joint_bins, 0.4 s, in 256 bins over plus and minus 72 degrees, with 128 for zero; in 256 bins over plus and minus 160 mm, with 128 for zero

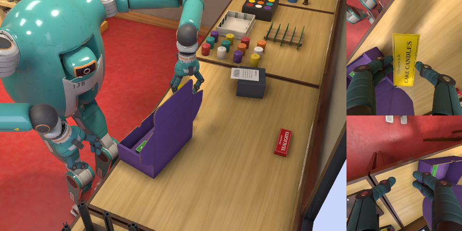R joints 86 95 -77 124 107 -56 -48, 405 -252 124, 11 36 -93, -5 93 36, 36, tips 0 -27 145, 12 26 147, -12 25 146. L joints 91 63 -68 106 91 -89 -62, 473 181 122, 2 0 -100, 57 82 1, 45, tips 0 32 145, 12 -30 146, -12 -30 147. Torso joints 458. Base. Camera 1012 -659 933, -43 59 -68, 82 58 -1

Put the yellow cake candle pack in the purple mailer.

128 128 128 128 128 128 128 73 128 128 128 128 128 128 128 128 128 137 102 124 116 125 126 179 60 128 128 128 128 128 128 128 128 128 128 128 128 128
